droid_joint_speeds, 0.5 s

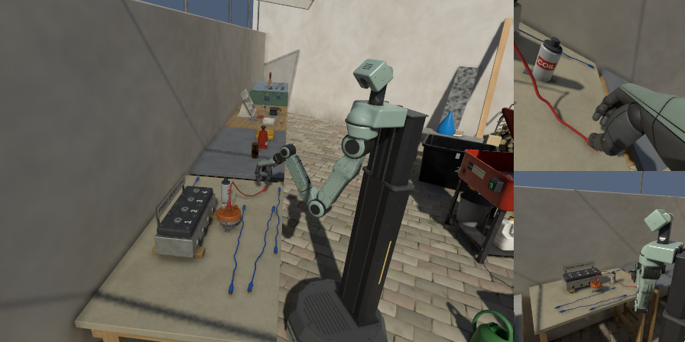R joints 57 15 128 1 -100 -4, 382 -426 97, 3 -11 -99, 60 -79 11, 26, tips 20 34 148, 31 79 150, 8 78 150, -13 49 80. Torso joints 593. Base. Camera 887 1122 870, -26 -88 -40, -96 27 4

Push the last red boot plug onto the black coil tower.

[0.32, 0.16, -0.39, 0.28, 0.03, 0.09, 0.77, 0.000, 0.000, 0.000, 0.000, 0.000, 0.000, 0.000, 0.000, 0.000, 0.000, 0.000, 0.000, 0.000, 0.000, 0.000, 0.000]
